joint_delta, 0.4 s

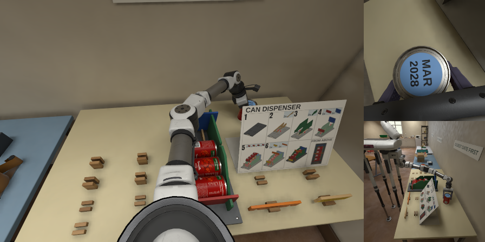R joints 2 78 82 48 73 69 61, 821 -425 73, -14 -57 -81, -97 25 -1, 75. Torso joints 661. Base. Head -5 48. Camera 249 -7 651, 67 -6 -74, -9 -100 0

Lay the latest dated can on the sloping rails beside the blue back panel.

R412520501584505507445490 B500500500 E500500
